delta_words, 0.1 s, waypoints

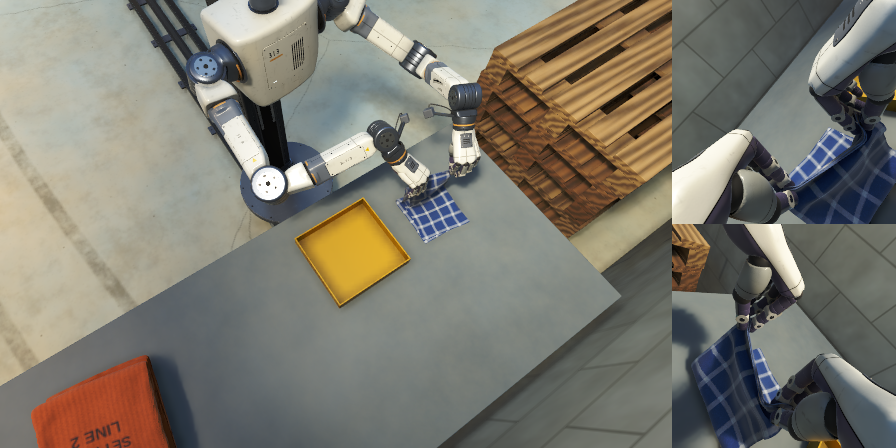R 253 1072 598, 9 99 -5, 86 -10 -50, 0, tips 16 42 125, 22 54 127, 3 50 127, -13 47 122, -27 49 109. L 370 1055 642, 2 99 -10, -14 10 99, 0, tips 14 -36 125, 17 -49 125, 4 -50 126, -13 -47 122, -27 -49 110. Base. Camera 2006, 2 91 40, 100 -2 0

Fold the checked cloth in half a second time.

R left 1 away 1 tipaway 0t502522491i498485495m501491496r500500500l500500500 L left 1 up 1 away 2 tipaway 0t504475490i502513495m501509495r500500500l500500500 B500500500
